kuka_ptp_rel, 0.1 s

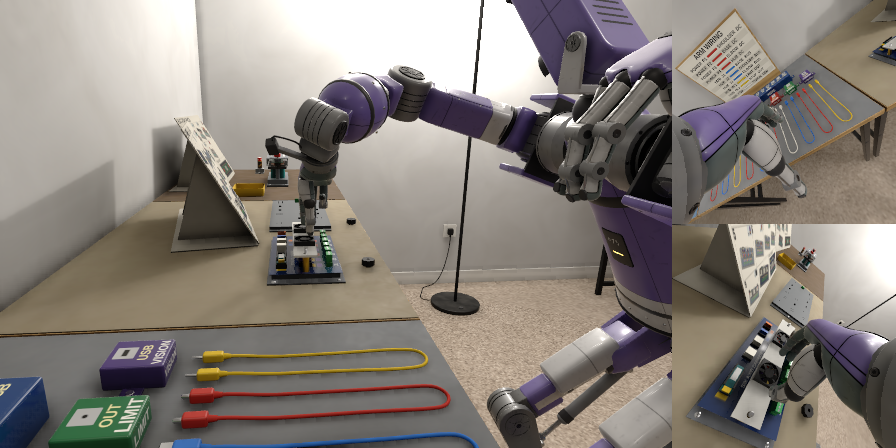R joints 145 14 -115 74 -88 107 -37, 592 -136 92, 0 0 -100, 0 -100 0, 51, tips 15 14 124, 24 81 125, 6 80 125, -10 40 65. L joints 148 97 -61 127 100 -100 31, 348 368 259, 0 0 -100, -100 0 0, 96, tips 15 12 123, 21 -106 124, 4 -106 125, -13 -107 122. Torso joints 282. Base. Camera 635 695 317, -11 -96 -26, -99 11 1

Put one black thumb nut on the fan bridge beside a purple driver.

R: PTP_REL {A1 0.76, A2 1.27, A3 0.27, A4 3.04, A5 -0.72, A6 -0.83, A7 -1.00}
R: GRIP(45.0)
R: SET_thumb({thumb_x 0.0, thumb_y 4.1, thumb_z -0.1})
R: SET_index({index_x -0.2, index_y -1.0, index_z -0.1})
R: SET_middle({middle_x 0.0, middle_y -3.3, middle_z -0.2})
